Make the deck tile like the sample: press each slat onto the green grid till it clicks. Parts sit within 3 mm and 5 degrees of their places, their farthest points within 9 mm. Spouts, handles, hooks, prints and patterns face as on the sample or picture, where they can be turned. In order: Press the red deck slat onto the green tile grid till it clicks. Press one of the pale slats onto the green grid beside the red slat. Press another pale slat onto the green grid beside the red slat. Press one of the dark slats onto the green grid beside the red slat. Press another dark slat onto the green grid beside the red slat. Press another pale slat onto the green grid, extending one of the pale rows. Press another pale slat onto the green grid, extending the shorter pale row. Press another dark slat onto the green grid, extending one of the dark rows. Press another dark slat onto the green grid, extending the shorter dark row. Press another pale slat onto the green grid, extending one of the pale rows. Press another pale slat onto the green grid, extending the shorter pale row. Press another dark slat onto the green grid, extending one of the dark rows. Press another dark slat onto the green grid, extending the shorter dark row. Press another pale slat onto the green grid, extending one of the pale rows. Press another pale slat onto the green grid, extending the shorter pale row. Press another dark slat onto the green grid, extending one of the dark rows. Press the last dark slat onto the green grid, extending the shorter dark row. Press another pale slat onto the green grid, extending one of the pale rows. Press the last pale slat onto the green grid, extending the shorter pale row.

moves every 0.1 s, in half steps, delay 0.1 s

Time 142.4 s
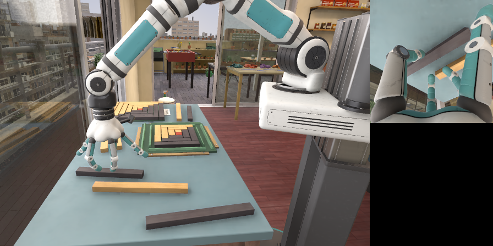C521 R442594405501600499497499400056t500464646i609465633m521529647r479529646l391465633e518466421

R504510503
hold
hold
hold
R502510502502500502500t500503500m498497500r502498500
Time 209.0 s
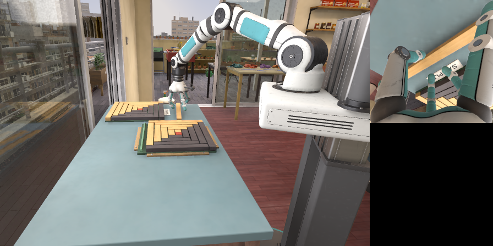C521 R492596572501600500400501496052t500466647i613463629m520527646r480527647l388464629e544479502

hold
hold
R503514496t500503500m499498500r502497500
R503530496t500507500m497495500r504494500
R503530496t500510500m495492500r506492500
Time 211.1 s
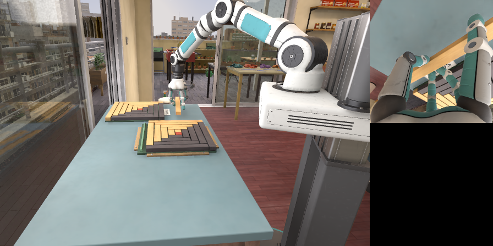C521 R491590567501600500400501496025t500480646i598468641m511517646r489517646l404469642e544473499

R465490413i497501502
R466496409498498500500i497501502m497487494l503501501
R466496409
R466498409500498500500i499500500
R466498409
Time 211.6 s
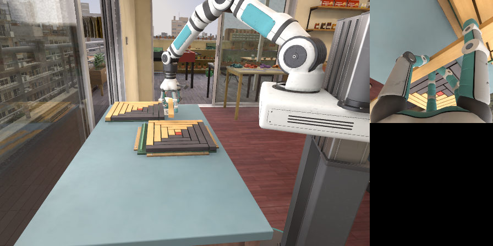C521 R480588541501600500400501494024t500479646i592470644m511517646r489517646l411471645e538461485

R466498409498498502500m497488494r503487494
R465498411498498502500i498501501
R465498411500498500500
R464498411500498500500
R465496411
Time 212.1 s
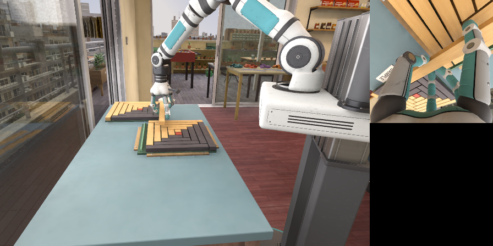C521 R472588519501600500400501492024t500479646i591471645m511517645r489517646l411471645e534458475

R465498411498498500500
R465498411498496500500i499500500m498487495r502486494
R465498411
R467500413500498502500
R468504418
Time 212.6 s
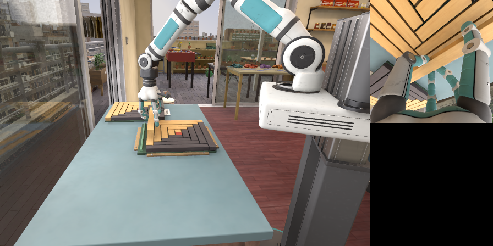C521 R462588494501600500401501490025t500479646i589471645m511516646r489516646l411471645e529456464

R475512435
R483518456
R492522478
R500522492t500517491m499487494r502487494
R502516500
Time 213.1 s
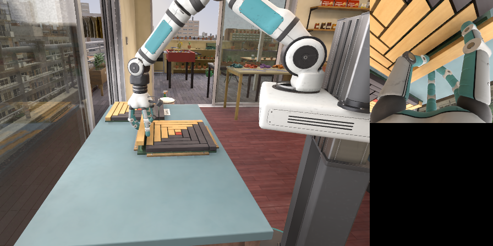C521 R455592478501600500401501489024t500479646i589471645m511516646r489516646l411471645e525458457

R504512503
R504506503500498500500
hold
R502496500
Rm499487494r501486494
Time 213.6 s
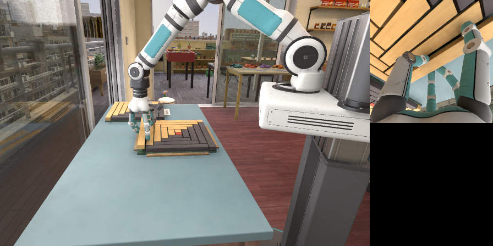C521 R455595478501600500401501489024t500479647i589471645m511516646r489516646l411471645e524460457

hold
hold
R504498503
hold
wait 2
R505502503t500509495m499494497r501493497
